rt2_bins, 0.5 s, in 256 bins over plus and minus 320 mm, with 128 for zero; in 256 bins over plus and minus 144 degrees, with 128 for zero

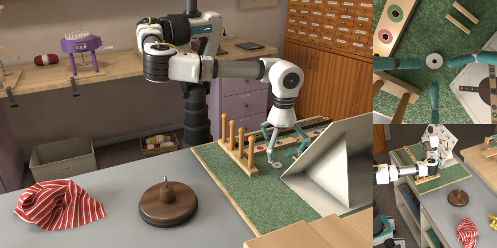R 611 44 26, 0 0 -100, 100 7 0, 44, tips 0 -29 168, 25 15 168, -25 14 168. Base. Camera 1261 -475 588, -85 28 -46, 34 94 -6

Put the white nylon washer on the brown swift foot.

0 128 128 118 128 128 128 190 128 128 128 128 128 128 128 128 128 128 128 128
